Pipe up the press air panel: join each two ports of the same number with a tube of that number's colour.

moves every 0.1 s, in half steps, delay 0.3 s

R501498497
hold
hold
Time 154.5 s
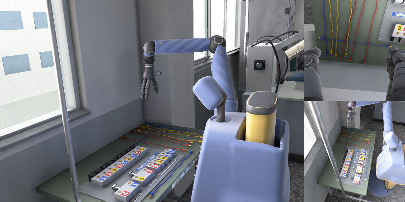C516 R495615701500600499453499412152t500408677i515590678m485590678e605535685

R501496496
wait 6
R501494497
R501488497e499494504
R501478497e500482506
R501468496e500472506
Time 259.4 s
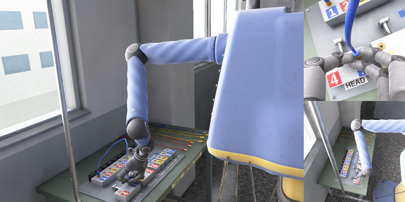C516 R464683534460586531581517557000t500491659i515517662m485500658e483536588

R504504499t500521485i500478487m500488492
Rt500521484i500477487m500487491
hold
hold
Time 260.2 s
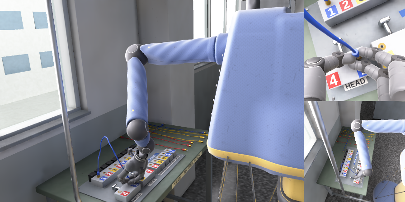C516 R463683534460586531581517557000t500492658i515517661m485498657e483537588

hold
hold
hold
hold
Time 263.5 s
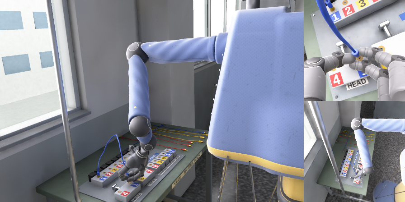C516 R463680534454584529579523557000t500491659i515517661m485499658e484535590

R502504499
R501504497
R501504496
R500504494
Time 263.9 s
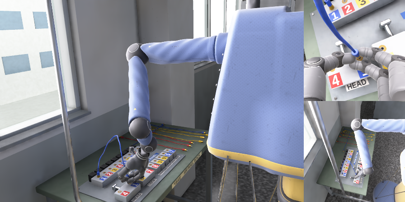C516 R463682535454584529579523557000t500491659i515517661m485500658e484536590

R501502497
R504502501t500511493m500495497
R502504499t500513491i500484491m500493495
R499504496t500515490i500482490m500491494
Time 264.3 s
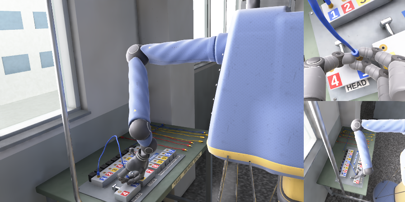C516 R463683534454584529579523557000t500491659i515517661m485500658e484537590

R501504496t500517488i500480489m500490493
R501506497t500519487i500478488m500488493
Rt500521485i500477486m500487491
hold
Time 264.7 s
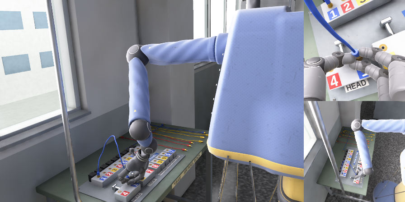C516 R463683534454584529579523557000t500492658i515517661m485499657e484538590

hold
R501504497
hold
hold
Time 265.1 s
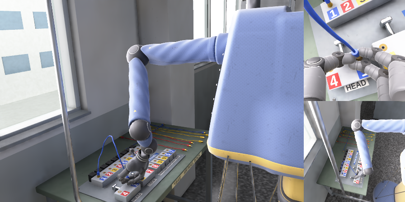C516 R463684534455584529579523557000t500492658i515517661m485498657e484538590

R501498497
R503490497
R505482494500500500500
R509476489t500519487i500478488m500489493
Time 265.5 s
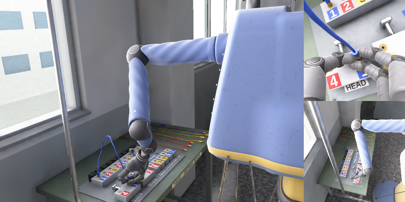C516 R463683534455584529579523557000t500492658i515517661m485498657e484538590

R521470481501500496500t500516489i500480489m500491494
R530466474500500494500t500513492i500483491m500494496
R528468475501500496500t500510494i500486493m500496498
R524474478501502496500
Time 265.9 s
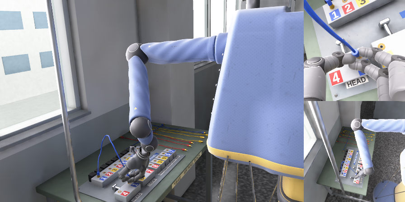C516 R466679532456585529579522557000t500492658i515517661m485498657e483535589

R514484485t500509495m500496498
R505494494501500497500
hold
hold
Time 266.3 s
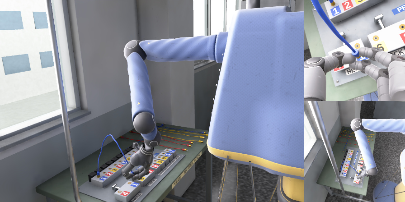C516 R470674528458586529580520557000t500491659i515517661m485499658e482531585

Rt500510494
hold
R503498495
hold
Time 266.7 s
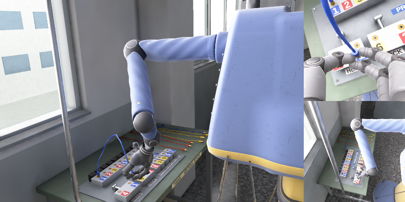C516 R470674529459587529580519557000t500491659i515517661m485499658e482531585

R501498496
hold
hold
hold
hold
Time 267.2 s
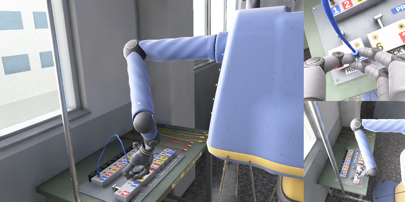C516 R471674528459586529580519557000t500491659i515517661m485499658e482531585

hold
R501484497t500509495i500487494m500497498e498482501
R501466496t500507496i500488494m500498499e495448485
R501444496496500495500i500489494m500499499e503414495
R503424495493502490500e520406531
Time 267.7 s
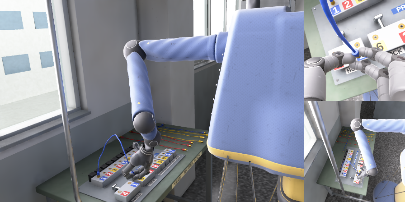C516 R471673528459587529580519557000t500491659i515517661m485499658e481530584

R505400494487502485500i500488494m500497498e543404570
R507382496483500480500t500508495
R505372496483500478500t500509495i500487493m500496498
R497372497483500478500t500510494i500486493m500495497
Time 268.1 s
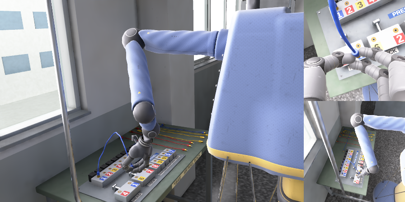C516 R471660527463589526581517556000t500491659i515517662m485500658e485509588

R473380506483500480500i500486492e580420588
R444394522486500481500e574448582
R415430537490500488500e555488569
R394464550494500495500e531512547
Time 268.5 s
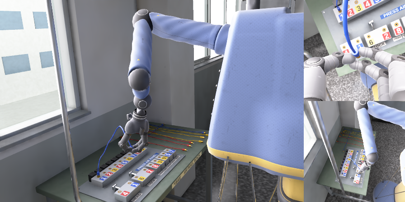C516 R471633527477596515583511554000t500491659i515517662m485500658e501488607

R386482556e514514525
R387490554e503510510
R387492554e496512501
R388490556e489514493
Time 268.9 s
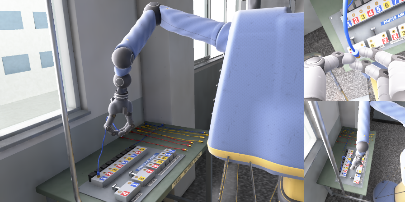C516 R452620537485598509584508553000t500491659i515517662m485500658e508487616

R389490555e486514488
R389490555e480516481
R388494556e473520475
R387506554e467528468
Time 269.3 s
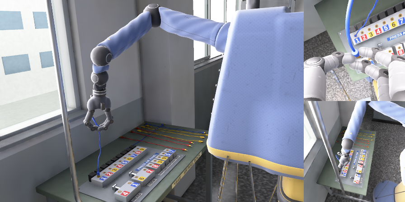C516 R426618549486599508584507553000t500491659i515517662m485500658e506489614

R404540547504500507500
R424574538507500510500
R453600523507500510500
R477620513508500512500
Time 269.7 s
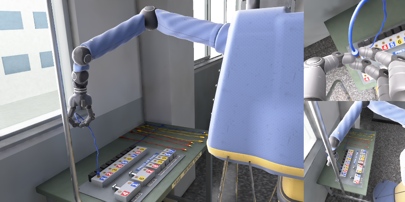C516 R401620562486599508584508553000t500491659i515517662m485500658e499495608

R491626505507500515500
R496628501506500513500e481588491
R497626499506500513500e481584485
R503620495506500513500e489588493
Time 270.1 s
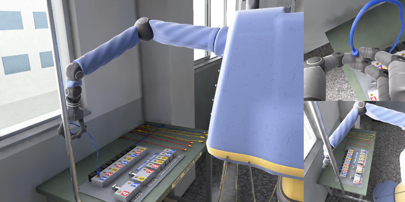C516 R391643567479597513584511554000t500491659i515517662m485500658e494512606

R526598483500500508500e505588517
R547568471494500506500
R551538469491500505500
R544520472492500502500t500507496i500489494m500498499
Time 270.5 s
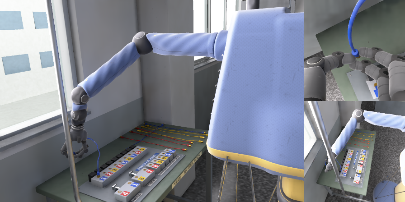C516 R391670567472595516583515554000t500491659i515517662m485500658e492529606

R524506484t500504498i500491495m500501500
hold
hold
Rm500499500
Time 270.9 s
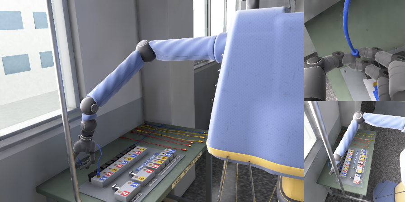C516 R400678562470595510582520553000t500491659i515517662m485500658e496534611

hold
hold
hold
R501496497
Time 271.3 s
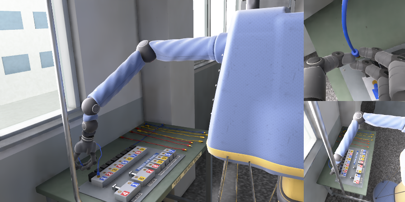C516 R400678562470595510582520553000t500491659i515517662m485501658e496534611

hold
hold
R512504492
R523512487
R525514486
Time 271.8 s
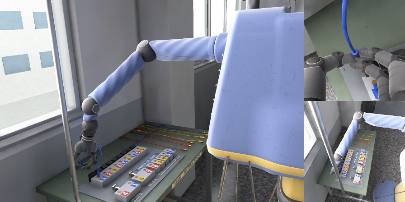C516 R401678562470595510582520553000t500491659i515517662m485500658e496534611

R523512487
R517510488t500505496i500492496
R512506490
R508502493
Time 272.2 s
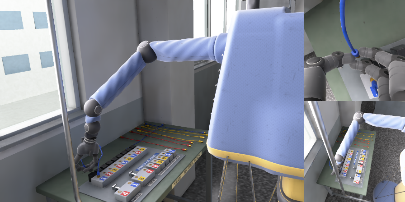C516 R405680560470595510582520553000t500491659i515517662m485500658e497535612

R506500494
R506498494
R506496494
R506498494
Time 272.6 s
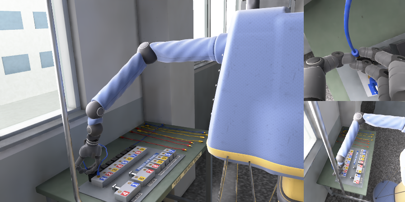C516 R407682558470595510582520553000t500491659i515517662m485500658e497536613

R506498494t500507496i500491496
R506498494t500508495i500490495m500498499
Rt500509494i500489494m500497498
R505498496t500510494i500488494
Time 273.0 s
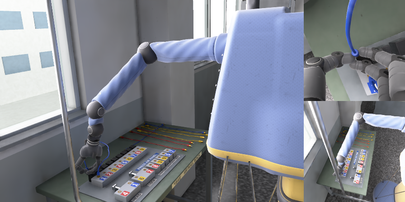C516 R408682558470595510582520553000t500490659i515517662m485500658e497536613

Rt500511493i500487494m500496498
Rt500512492i500487493m500496497
hold
hold
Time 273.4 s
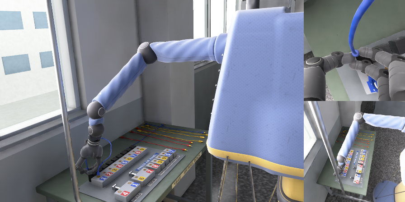C516 R409682557470595510582520553000t500490659i515517662m485500658e497536613

hold
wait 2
R505494496
R505490496
R503484497
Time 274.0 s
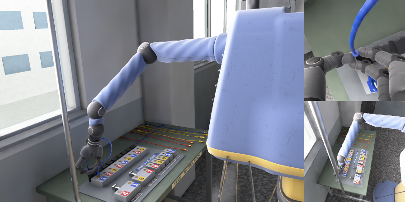C516 R409682557470595510582521553000t500490659i515517662m485499658e497536613

R503480497
hold
Rt500508495i500489495m500498499
R499496498t500505497i500492496m500500501
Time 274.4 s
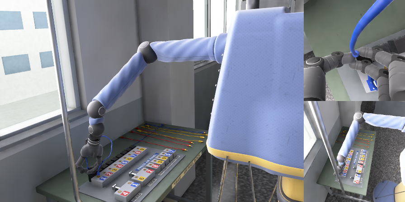C516 R409680557470595510582521553000t500490659i515517662m485499658e498534614

hold
hold
hold
hold
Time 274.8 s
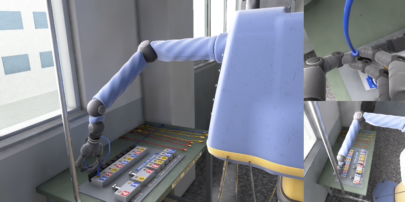C516 R409679557470595510582520553000t500491659i515517662m485500658e498534614

R513490500503500497500t500507496i500491496m500499499
R523482506507500496500t500510494i500488495m500496498
R525478507507500496500t500511493i500487494m500495497
R523482507507502496500
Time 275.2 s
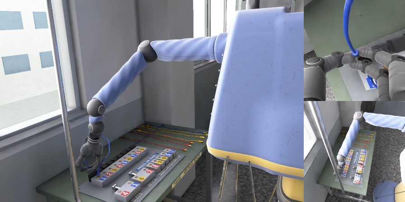C516 R409679557470595511582520553000t500491659i515517662m485500658e497533613

R513490502
hold
hold
hold
